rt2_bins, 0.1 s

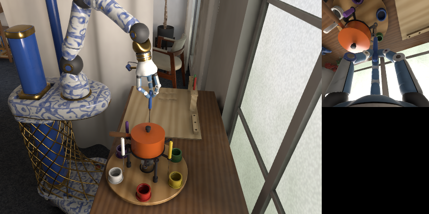R 481 -218 343, 21 -11 -97, 83 55 11, 8, tips 0 -13 146, 11 7 146, -9 5 145. Base. Camera 556 -1083 840, -3 84 -54, 100 7 5

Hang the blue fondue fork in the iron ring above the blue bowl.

0 129 127 126 128 127 128 255 128 128 128 128 128 128 128 128 128 128 128 128
